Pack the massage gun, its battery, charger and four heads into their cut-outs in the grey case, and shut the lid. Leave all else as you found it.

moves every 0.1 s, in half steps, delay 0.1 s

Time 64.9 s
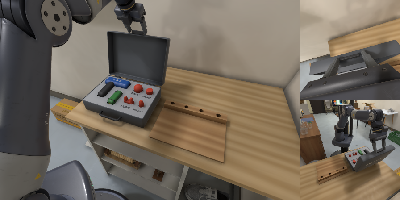C542 R487557431520586547592500460066e450514323

hold
hold
R501498496500500500494
R495494485
R486488464
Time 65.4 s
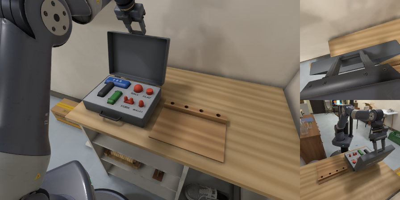C542 R487557431520586547592500460060e450514323

R476482439
R469482420
R464488407
R464496405
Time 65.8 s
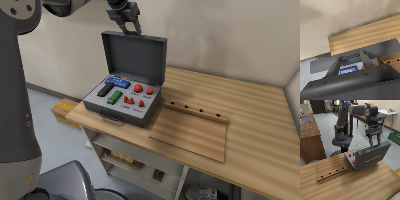C542 R481554418521586547592500460060e446505311

R463504403
R463514406
R463524403
R464532407
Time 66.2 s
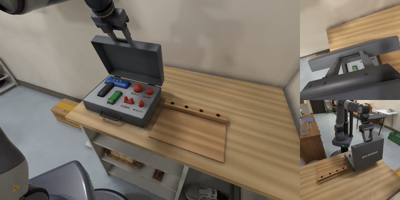C542 R473556398521586547592500460060e439495292

R466540412
R469548417
R471556418
R472564425
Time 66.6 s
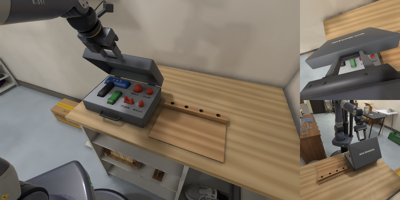C542 R465565381520586547592500460060e434491275

R476570431
R477578435
R481584443
R484588451
